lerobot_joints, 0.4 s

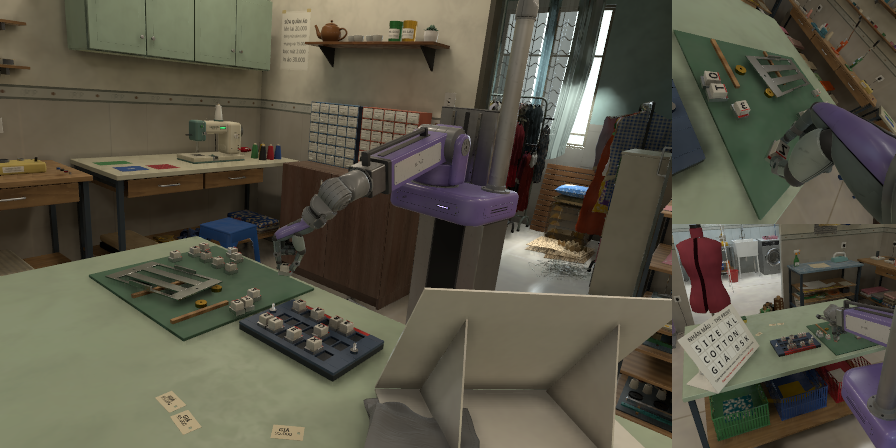R joints -6 78 44 -36 -62 73, 637 -29 76, 0 0 -100, 58 -81 0, 3, tips 15 31 122, 16 65 123, 7 33 80, -8 29 72, -17 31 63. Torso joints 668. Base. Camera 1357 857 518, -68 -68 -27, -72 69 8
{"j1.pos": -5.9, "j2.pos": 77.7, "j3.pos": 43.5, "j4.pos": -36.2, "j5.pos": -62.4, "j6.pos": 73.1, "grip.pos": 4, "thumb_x.pos": 15.4, "thumb_y.pos": 30.6, "thumb_z.pos": 121.5, "index_x.pos": 15.6, "index_y.pos": 64.8, "index_z.pos": 122.6, "middle_x.pos": 6.5, "middle_y.pos": 33.2, "middle_z.pos": 80.0, "ring_x.pos": -8.3, "ring_y.pos": 29.2, "ring_z.pos": 72.2, "little_x.pos": -17.1, "little_y.pos": 30.6, "little_z.pos": 63.2, "t1.pos": 667.8, "forward.pos": 0.0, "left.pos": 0.0, "turn_left.pos": 0.0}

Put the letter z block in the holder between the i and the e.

{"j1.pos": -6.1, "j2.pos": 78.3, "j3.pos": 43.9, "j4.pos": -36.1, "j5.pos": -63.0, "j6.pos": 72.9, "grip.pos": 0, "thumb_x.pos": 16.2, "thumb_y.pos": 36.2, "thumb_z.pos": 119.8, "index_x.pos": 16.4, "index_y.pos": 60.0, "index_z.pos": 121.7, "middle_x.pos": 6.5, "middle_y.pos": 33.0, "middle_z.pos": 75.9, "ring_x.pos": -8.3, "ring_y.pos": 29.2, "ring_z.pos": 68.2, "little_x.pos": -16.3, "little_y.pos": 30.9, "little_z.pos": 61.3, "t1.pos": 667.8, "forward.pos": -0.2, "left.pos": 0.0, "turn_left.pos": 0.0}
